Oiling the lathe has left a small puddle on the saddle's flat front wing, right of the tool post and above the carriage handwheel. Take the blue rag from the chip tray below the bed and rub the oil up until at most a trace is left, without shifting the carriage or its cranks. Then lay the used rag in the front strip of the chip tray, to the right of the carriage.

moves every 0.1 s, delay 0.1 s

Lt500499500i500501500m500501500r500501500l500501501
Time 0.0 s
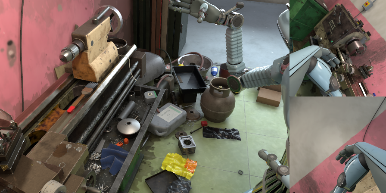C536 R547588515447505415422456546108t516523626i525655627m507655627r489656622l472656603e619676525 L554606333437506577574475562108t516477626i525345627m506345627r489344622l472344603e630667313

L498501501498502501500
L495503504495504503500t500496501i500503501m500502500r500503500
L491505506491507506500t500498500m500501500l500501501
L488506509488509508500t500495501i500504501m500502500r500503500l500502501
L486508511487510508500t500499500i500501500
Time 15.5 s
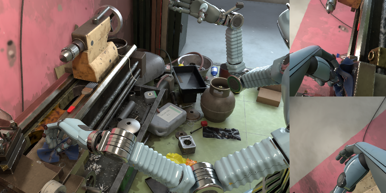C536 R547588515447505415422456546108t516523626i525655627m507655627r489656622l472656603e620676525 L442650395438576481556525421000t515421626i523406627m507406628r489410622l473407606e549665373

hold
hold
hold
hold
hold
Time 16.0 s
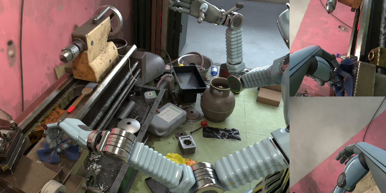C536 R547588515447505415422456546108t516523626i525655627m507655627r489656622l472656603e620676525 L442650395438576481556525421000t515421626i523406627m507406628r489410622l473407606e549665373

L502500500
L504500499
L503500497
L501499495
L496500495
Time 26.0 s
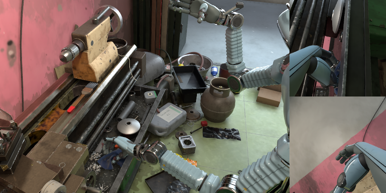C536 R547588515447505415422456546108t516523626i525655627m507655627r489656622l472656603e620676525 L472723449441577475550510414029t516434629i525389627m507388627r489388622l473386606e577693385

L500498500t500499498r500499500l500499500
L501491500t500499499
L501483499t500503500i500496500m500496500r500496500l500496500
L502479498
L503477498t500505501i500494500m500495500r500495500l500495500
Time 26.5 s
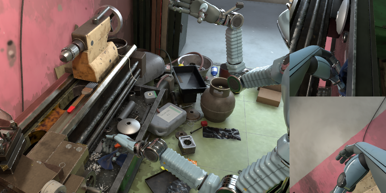C536 R547588515447505415422456546108t516523626i525655627m507655627r489656622l472656603e620676525 L473718449441577475550510414032t516435627i525387627m507386627r489386622l472383607e577693384

L505474497t500505501i500495500m500495500r500495500l500495500
L507470496t500506500i500495500m500495500r500494500l500494500
L511466493t500506500i500495500m500494500r500494500l500494500
L514463491t500506500i500494500m500494500r500494500l500494500
L517462488t500507500i500494500m500494500r500495500l500495499
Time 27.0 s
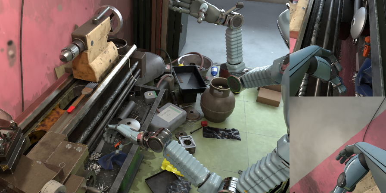C536 R547588515447505415422456546108t516523626i525655627m507655627r489656622l472656603e620676525 L476704447441577475550510414046t516442627i525379627m507379627r488378622l472375607e576693382

L520462486i500495500m500495500r500496500l500496499e501501493
L523464485t500507500i500494500m500494500r500494500l500495500e502502493
L526467483t500506500i500495500m500495500r500495500l500495500e502501491
L528470482t500508500i500494500m500494500r500494500l500494500e503501489
L528474482i500495500m500495500r500495500l500495500e503501490
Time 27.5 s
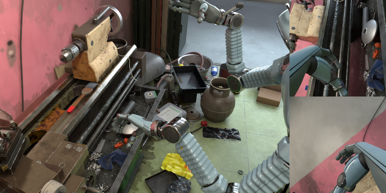C536 R547588515447505415422456546108t516523626i525655627m507655627r489656622l472656603e619676525 L489683438441577476550511414066t516452628i525369627m507369628r488369622l472366606e577693377

L523481485499500500500t500507500i500494500m500494500r500493500l500494500e503501492
L517487489
L509493494
hold
hold
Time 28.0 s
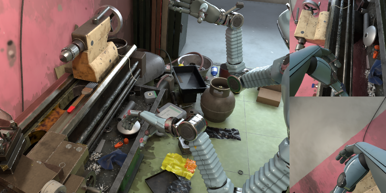C536 R547588515447505415422456546108t516523626i525655627m507655627r489656622l472656603e619676525 L498675432441576475549510414081t516460628i525363628m507363628r488361622l472359606e579694372

hold
hold
hold
hold
hold
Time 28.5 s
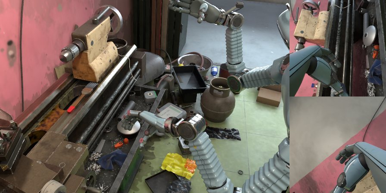C536 R547588515447505415422456546108t516523626i525655627m507655627r489656622l472656603e619676525 L498675432441577475550510414081t516460628i525363628m507362628r488361622l472359606e579694372

hold
hold
hold
hold
hold
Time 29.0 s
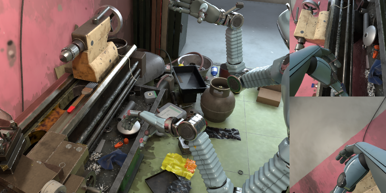C536 R547588515447505415422456546108t516523626i525655627m507655627r489656622l472656603e619676525 L498675432441577475550510414081t516460628i525363628m507362628r488361622l472359606e579694373

hold
hold
hold
hold
hold
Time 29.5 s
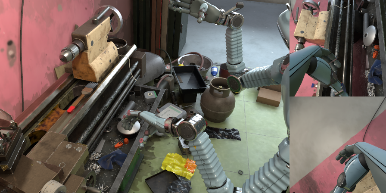C536 R547588515447505415422456546108t516523626i525655627m507655627r489656622l472656603e619676525 L498675432441577475550510414081t516460628i525363628m507362628r488361622l472359606e579694373

done
